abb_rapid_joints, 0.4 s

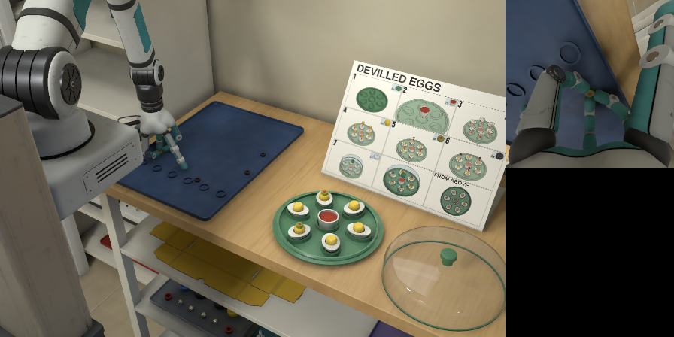R joints -25 58 104 0 18 20, 498 207 3, 0 0 -100, 100 9 0, 13, tips 0 -14 132, 109 -35 133, 9 12 132, -9 12 132, -110 -36 132. Torso joints 863. Base. Camera -402 -757 867, 66 47 -58, 56 -83 -4
MoveAbsJ [-25.2,57.5,104.2,-0.1,18.1,20.5], vmax, fine, tool0;
g_MoveTo 13.3;
Set_thumb [0.0,-14.2,131.8];
Set_index [109.3,-35.4,132.5];
Set_middle [8.6,12.0,131.8];
Set_ring [-8.8,12.1,131.8];
Set_little [-109.8,-35.9,132.0];
Set_torso [863.2];
Set_base [0.0,0.0,0.0];

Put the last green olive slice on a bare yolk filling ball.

MoveAbsJ [-24.9,54.7,106.1,0.1,19.1,20.0], vmax, fine, tool0;
g_MoveTo 12.4;
Set_thumb [0.0,-14.3,131.4];
Set_index [108.3,-35.4,133.5];
Set_middle [8.8,11.1,132.4];
Set_ring [-8.7,11.7,131.4];
Set_little [-105.8,-34.7,135.5];
